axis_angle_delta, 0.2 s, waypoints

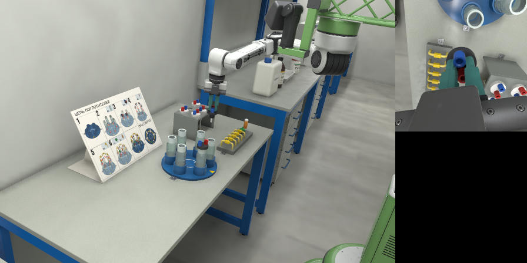R 751 86 1043, 0 0 -100, 89 45 0, 15. Base. Camera 80 1342 1583, 46 -78 -42, -83 -54 10

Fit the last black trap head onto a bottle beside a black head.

position: -3.3 5.0 0.0; rotation: 0.16 0.29 0.94 0.8; gripper: 1.0
base: 0.0 0.0 0.0
